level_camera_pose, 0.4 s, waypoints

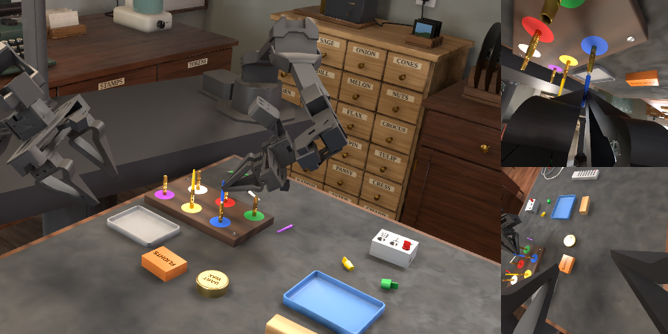R -163 395 747, 64 77 1, -17 15 -97, 66. L 9 502 991, -82 57 5, -7 -2 -100, 4. Camera 597, 4 42 90, 100 -10 0
R459599437564577501483515403066 L502626498418557505493498400004

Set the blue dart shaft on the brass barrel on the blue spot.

L502626498419557509487497401020
